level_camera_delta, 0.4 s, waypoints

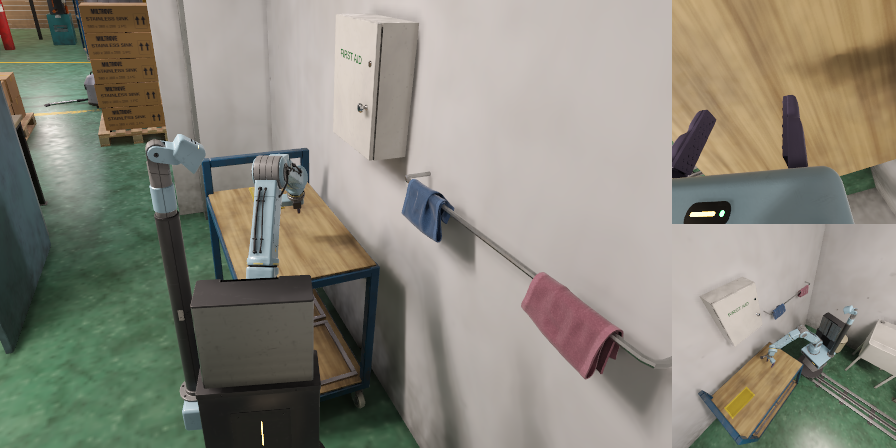R -136 851 1660, 1 92 39, 99 -7 14, 72. Base. Camera 1794, 1 48 88, 100 -3 0

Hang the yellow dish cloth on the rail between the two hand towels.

R419536618523495507500 B500500500
